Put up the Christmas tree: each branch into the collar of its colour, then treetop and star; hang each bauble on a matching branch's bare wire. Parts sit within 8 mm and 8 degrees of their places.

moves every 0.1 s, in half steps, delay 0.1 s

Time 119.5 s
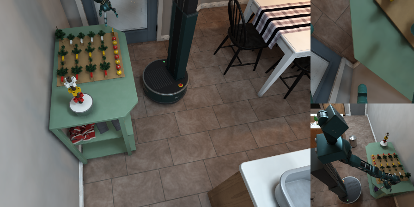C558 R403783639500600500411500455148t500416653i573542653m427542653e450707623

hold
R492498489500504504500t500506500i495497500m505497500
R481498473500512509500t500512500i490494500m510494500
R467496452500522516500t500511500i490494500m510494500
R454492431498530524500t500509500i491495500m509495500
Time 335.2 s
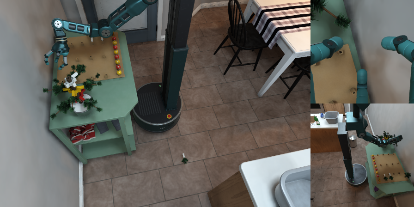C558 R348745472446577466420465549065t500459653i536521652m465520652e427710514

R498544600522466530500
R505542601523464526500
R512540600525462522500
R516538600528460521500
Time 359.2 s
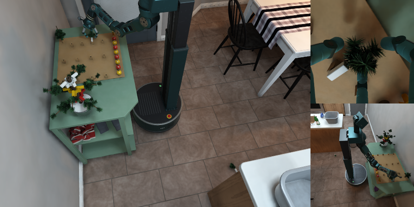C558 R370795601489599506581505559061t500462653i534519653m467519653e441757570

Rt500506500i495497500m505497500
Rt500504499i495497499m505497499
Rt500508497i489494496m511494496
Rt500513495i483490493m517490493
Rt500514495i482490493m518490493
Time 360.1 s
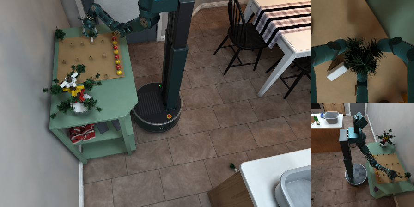C558 R370794601488599508581505559052t500466652i530517652m470517653e442758570

R499486497504500500500
R501484498503500499500
R500488500
R500494500
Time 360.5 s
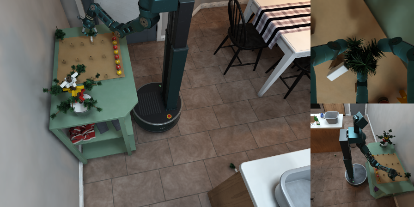C558 R370791601489599512581502559052t500466652i530517652m470517653e441758569

hold
R500500500
R500498500
R500490500
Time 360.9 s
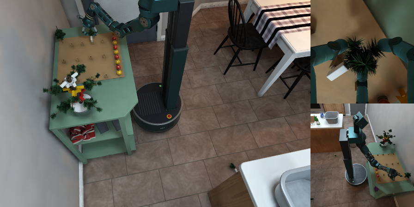C558 R370791601489599512581502559052t500466652i530517652m470517653e441758569

R502480501
R502470501
R500466496
R494470480497496497500
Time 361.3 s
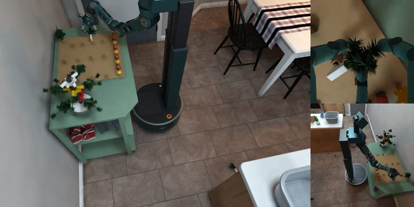C558 R370785601488599512581502559052t500466652i530517652m470517653e440757570

R487478457495492491500
R478474433494488489500
R473468413495484487500
R471464404495482487500
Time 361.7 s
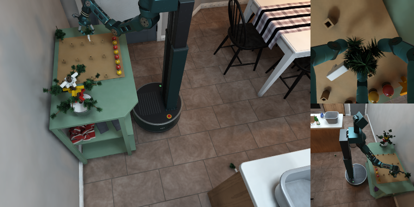C558 R367780590494600508576499564052t500466652i530517652m470517653e436753567

R473462400495482487500
R477460402497484488500
R477460402499484488500
R478460402498484490500
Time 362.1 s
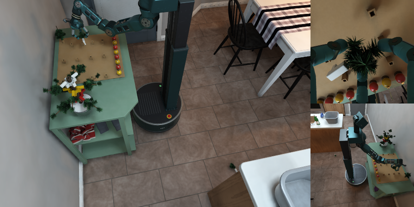C558 R362771568503600505567494574052t500466652i530517652m470517653e426746559

R481460401497484492500
R484458400499484493500
R484458400501484494500
R486458401502484496500
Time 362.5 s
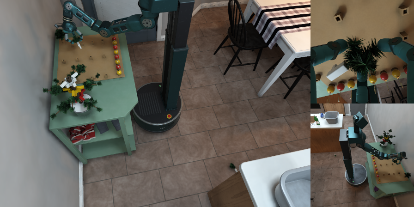C558 R358762546509599506557490582052t500466652i530517652m470517653e419739548

R488456400501486498500
R492456402500486500500
R495454401499486502500
R496454402499488502500
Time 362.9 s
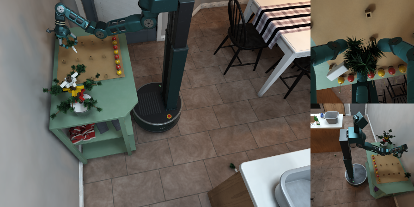C558 R355753525509599508547489587052t500466652i530517652m470517653e414731535

R499456401499488502500
R501456402500488504500
R501454402499490506500
R503454401497490507500
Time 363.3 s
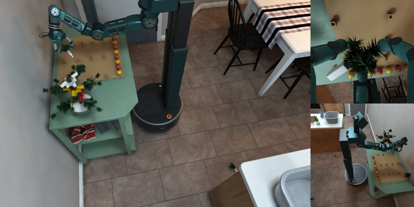C558 R355743503506599508539490591052t500466652i530517652m470517653e412723522

R507454402497490507500
R511454404497490507500
R512456402496490509500
R514458401496490509500
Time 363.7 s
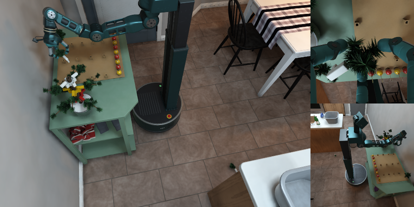C558 R356733481500600507533494594052t500466652i530517652m470517653e412715510

R516458402495490511500
R521458402493490510500
R522462403493492510500
R523468405495490511500
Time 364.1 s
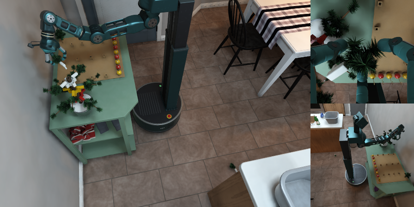C558 R360724459492600502526500597052t500466652i530517652m470517653e416708497

R524476412497488512500
R520484432498490510500
R514494456499492506500
R507498479500496504500
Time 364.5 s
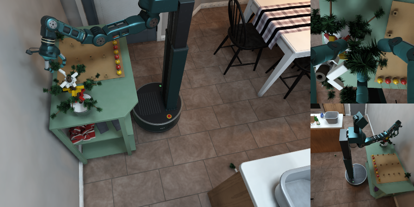C558 R365719442485599500518503598052t500466652i530517652m470517653e421704487

hold
R499500502
hold
R500500500
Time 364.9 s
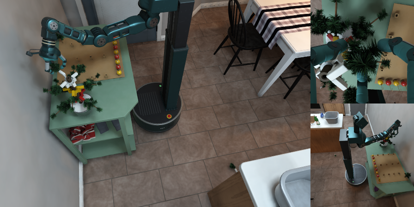C558 R365719440483599500517503598052t500466652i530517652m470517653e422704485

R500506500500498500500
R499512502
R499514502
R499516502
R500518500498500499500
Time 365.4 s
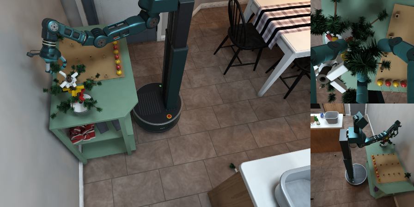C558 R365721440483599500517503599052t500466652i530517652m470517653e422705486

R500520500
R499524502497500497500
R499522502
R499514502
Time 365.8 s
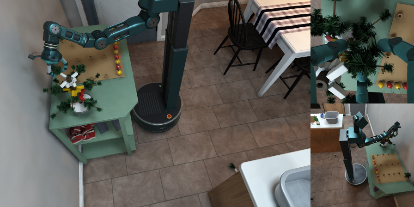C558 R365726440485599498517504599052t500466652i530517652m470517652e422709486

hold
hold
Rt500510497i487493495m513493495
Rt500503499i495497499m505498499
Rt500499500i501500500m499500500
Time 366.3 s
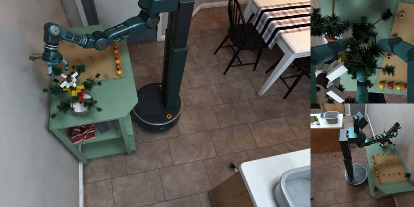C558 R365728441485599498517504599052t500466652i530517652m470517652e422711487

Rt500499500
Rt500499500i501501500m499501500
Rt500498500i502501500m498501500
Rt500496500i503502500m497502500
Rt500497500
hold
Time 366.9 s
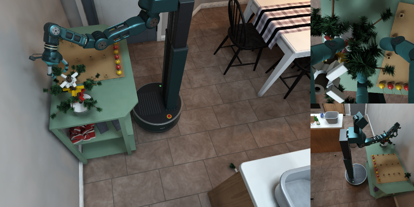C558 R365728441485599498517504599061t500461652i534520653m467519653e422711487

hold
R500498500
R502488501
R504478502
R504468500
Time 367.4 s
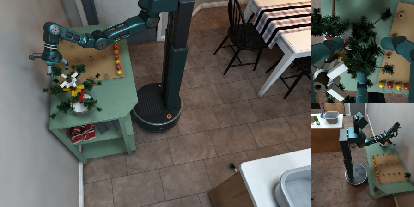C558 R365726441485599498517505599063t500461652i535520653m465520653e421710487

R506464501
R506466501
R504474500
hold
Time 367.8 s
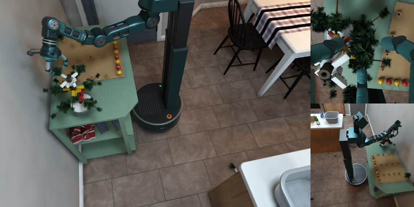C558 R366719441485599498517504599063t500461652i535520653m465520653e421705486

hold
R500500500
hold
R501498498500498500500t500503500i497498500m503498500
R506496492503488508500t500508500i492495500m508496500
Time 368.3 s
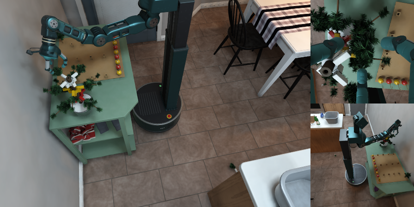C558 R366718441485599498516504599063t500461652i535520653m466520653e421703486

R513490482506478516500t500509500
R521486468509464524500t500504499i494497498m506497498
R528484458511454529500t500501500i498499500m502499500
R535486452512448532500t500501500i499499500m501499500
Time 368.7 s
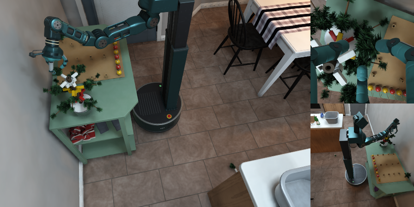C558 R369715436472596498495500600046t500469652i527515652m473515652e424704483

R541486448513446534500t500506499i493496498m507496498
R551492442513448534500t500501500i498499500m501499500
R562500436512452532500t500501500i498499500m502499500
R574514435508462526500t500505499i494496498m506496498
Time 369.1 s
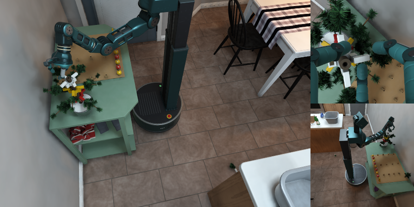C558 R379713423450586491459485590039t500471652i524514652m476514651e431710474

R580528440502474519500t500501500i499500500m501500500
R580542449500486511500t500505499i494496498m506497498
R578554459499496506500t500499501i503502502m497502502
R576564469500500504500
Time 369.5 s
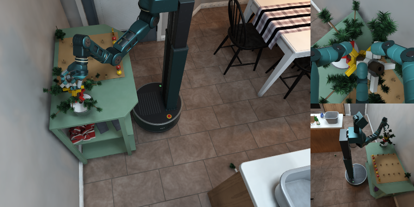C558 R396720411441579484447477581030t500475651i520511651m480511651e442722466

R576568473501498507500
R575570479504492511500
R576574486507486514500t500499500
R577576491510480518500
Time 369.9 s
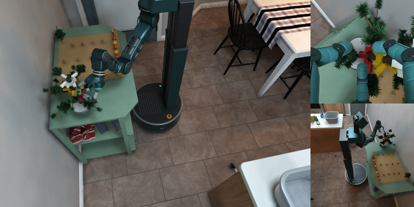C558 R412735405436575483445472578037t500473652i523513653m477513652e456738463

R575576495512474521500
R573576498513468525500
R574576501514464528500
R574576505515462529500
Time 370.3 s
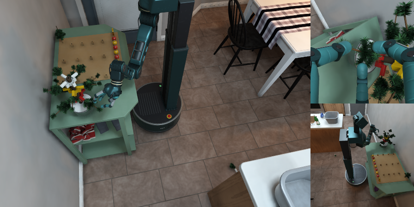C558 R429751404428565474436455563037t500473652i523513653m477513653e471755468

R575576508515458531500
R576576511513454534500
R576574512513452534500
R577572515512450536500
